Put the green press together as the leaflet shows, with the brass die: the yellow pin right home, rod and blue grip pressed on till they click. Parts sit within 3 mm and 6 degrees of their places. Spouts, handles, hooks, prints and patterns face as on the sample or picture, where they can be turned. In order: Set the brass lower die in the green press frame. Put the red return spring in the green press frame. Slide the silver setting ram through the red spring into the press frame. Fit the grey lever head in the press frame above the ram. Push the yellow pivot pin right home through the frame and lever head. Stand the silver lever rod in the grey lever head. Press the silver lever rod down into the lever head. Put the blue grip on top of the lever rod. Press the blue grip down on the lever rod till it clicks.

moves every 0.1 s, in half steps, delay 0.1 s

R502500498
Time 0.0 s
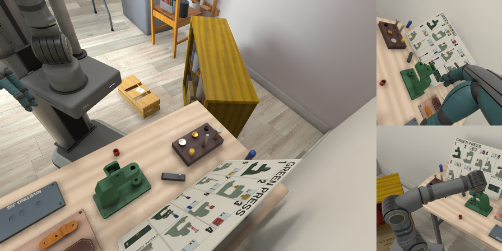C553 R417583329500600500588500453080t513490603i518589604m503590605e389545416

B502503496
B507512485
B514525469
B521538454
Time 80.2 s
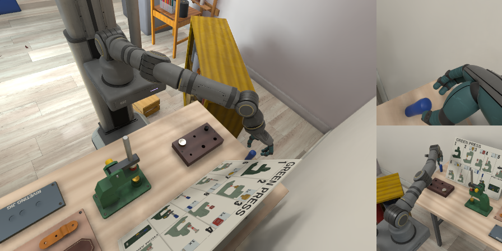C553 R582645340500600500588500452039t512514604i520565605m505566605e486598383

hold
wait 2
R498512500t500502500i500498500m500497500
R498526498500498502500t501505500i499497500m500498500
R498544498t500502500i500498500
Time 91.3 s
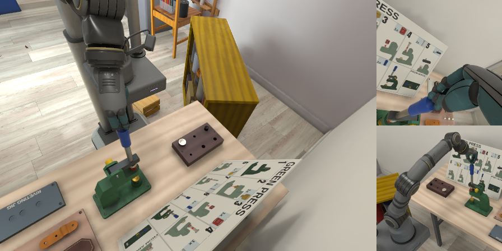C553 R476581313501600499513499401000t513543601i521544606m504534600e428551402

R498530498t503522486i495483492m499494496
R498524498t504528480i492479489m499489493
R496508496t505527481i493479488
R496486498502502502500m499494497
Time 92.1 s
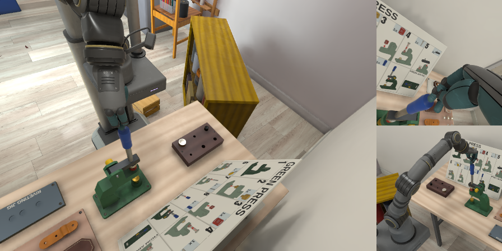C553 R476579313500600499512499401000t513553597i519538603m504530598e428552402

hold
Rt503514491i497488493m499499499
Rt502507496i498491494m500502500
Rt500500501i500495496m500506502
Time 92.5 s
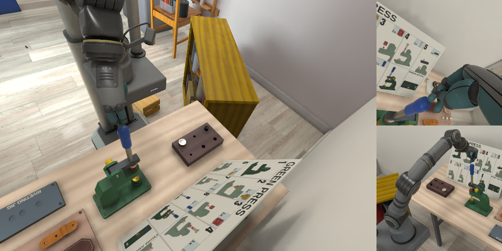C553 R476578313500600500512500401000t513553597i518539604m504530598e428552402

Rt500493505i503499498m500509504
R498494502t499489506i503500499m499511505
R490480514t498482507i503506500m499514505
R480464526t498476507i502516502m498520505e486494522
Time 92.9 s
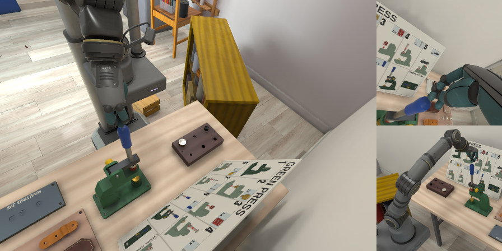C553 R476578313500600500512500401000t513549601i521539602m504537600e428552402

R472450540t497469506i503519501m499522503e478494528
R465444546i502517501m499518502e470498526
R465444544t500486500i500509500m501509500
R470452538i499504501
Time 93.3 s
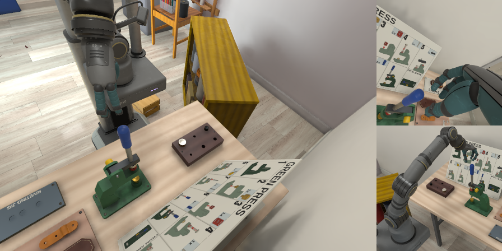C553 R472571319500600499512499401026t510520607i524559603m502560604e426551405

R482468524t501498499i498501501m502501501
Rt501499499i498500501
R498494504t501500499i498500501
hold
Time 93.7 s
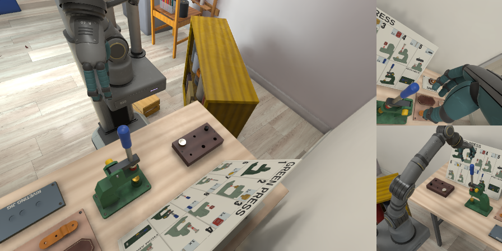C553 R469565323500600499512499401031t512518606i521561604m504562605e423550408

hold
Rt501500499i499499500m501499500
hold
Ri499499501m501499501
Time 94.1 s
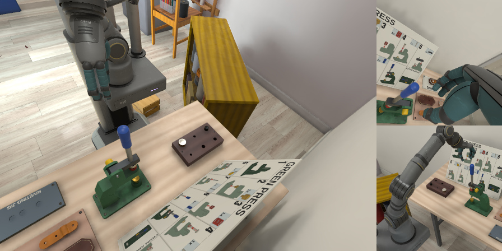C553 R469565323500600500512500401030t512518605i520561605m505561605e423550408

hold
hold
hold
hold
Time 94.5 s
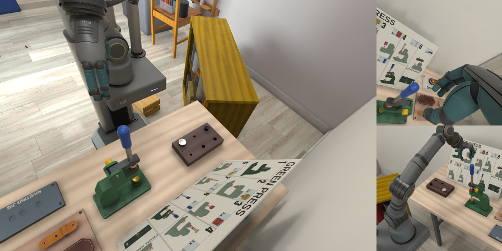C553 R469565323500600500512500401030t513518604i520561606m506561606e423550408

done
